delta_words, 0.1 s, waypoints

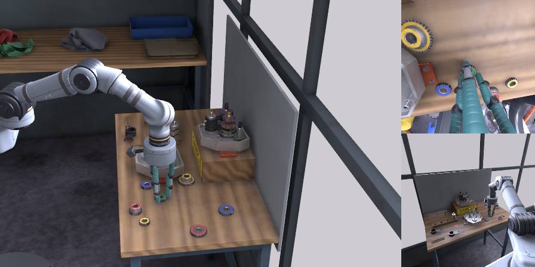R -108 1000 1358, 0 100 0, 68 0 -74, 34. Base. Camera 1020, 1 49 87, 100 -2 0

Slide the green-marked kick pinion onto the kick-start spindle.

R right 0 ccw 1 close 8 B499500500
